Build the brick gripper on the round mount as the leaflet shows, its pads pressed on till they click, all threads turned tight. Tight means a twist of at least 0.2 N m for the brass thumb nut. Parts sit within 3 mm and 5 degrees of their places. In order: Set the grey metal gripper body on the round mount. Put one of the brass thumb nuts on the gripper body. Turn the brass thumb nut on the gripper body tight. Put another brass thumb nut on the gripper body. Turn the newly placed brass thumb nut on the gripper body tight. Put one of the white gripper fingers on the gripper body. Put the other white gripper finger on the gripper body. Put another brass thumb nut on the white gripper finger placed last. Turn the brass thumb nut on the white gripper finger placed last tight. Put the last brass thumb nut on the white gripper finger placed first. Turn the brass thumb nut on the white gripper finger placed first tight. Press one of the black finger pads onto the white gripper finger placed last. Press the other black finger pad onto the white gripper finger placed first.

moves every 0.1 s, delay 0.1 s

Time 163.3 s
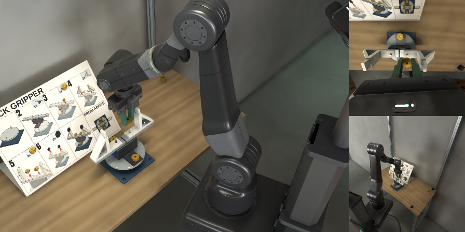C545 R463738479500600500561500579023e515617438

R501512499
R501505499
hold
hold
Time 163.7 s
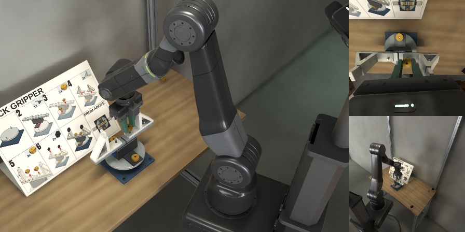C545 R463746479500600500561500579023e511618440

hold
hold
hold
R501499500
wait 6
R501501500
R502502501501500500500
R502504500
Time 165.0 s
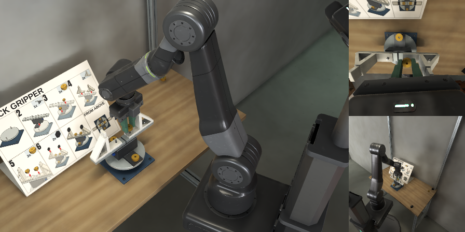C545 R463747479500600500561500579023e511618440

R501506499
R500507500
R501506500
R501503500
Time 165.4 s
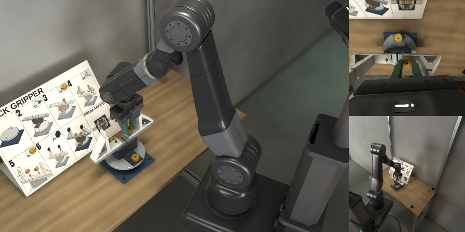C545 R463749479500600500561500579023e509619440

hold
hold
R501501500500525500500
R501501500500550500500
R501501500500559500500
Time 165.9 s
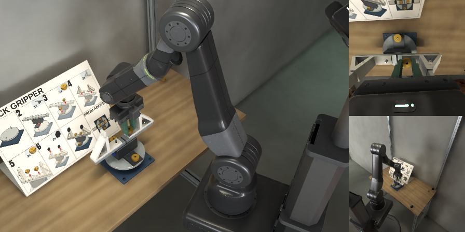C545 R463750479500600500572500570023e508619441

R501501500500559500500
R501501500500560500500
R501501500500560500500
R501501500500560500500
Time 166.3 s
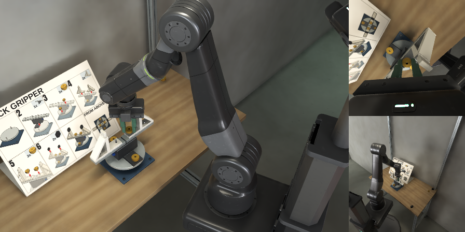C545 R463750479500600500599500488023e508619441

R501501500500560500500
R501501500500560500500
R501501500500560500500
R501501500500560500500
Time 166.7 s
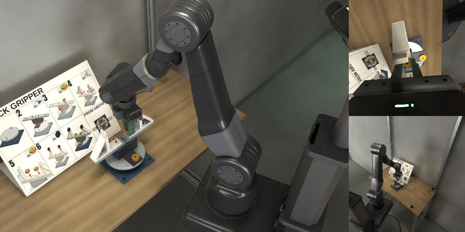C545 R463750479500600500562500422023e508620441

R501501500500560500500
R501501500501560500500
R501501500501561500500
R501501500500561501500
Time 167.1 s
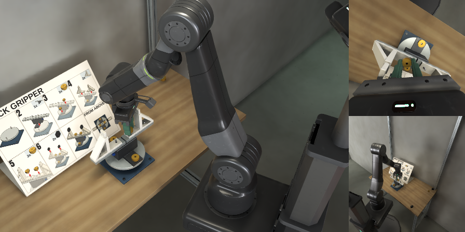C545 R463750479501600500467500406023e508620441

R501501500500560501500
R501501500500560500500
R501501500500560500500
R501501500501560500500
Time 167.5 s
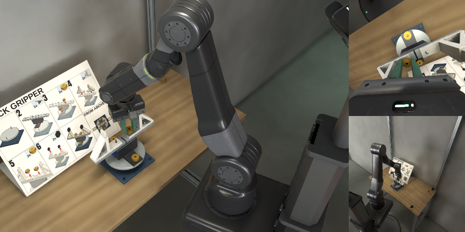C545 R463750479500600500406500467023e508620441

R501501500500560500500
R501501500500560500500
R501501500500560500500
R501501500501560500500
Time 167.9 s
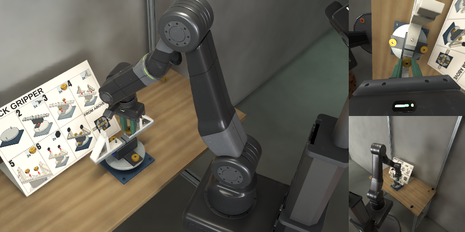C545 R463750479501600500415500553023e508620441

R501501500501560500500
R501501500500560500500
R501501500500556500500
R501500500501535500500
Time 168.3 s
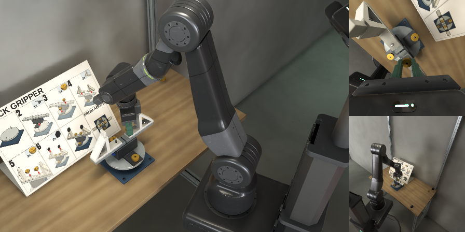C545 R463750479501600500489500599023e508620441

R501500500501513500500
hold
hold
R501501500500500500510
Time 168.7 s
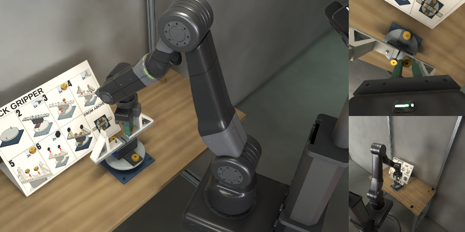C545 R463750479501600500520500598023e508620441

R501501500500500500508
hold
hold
R501500500500496500500
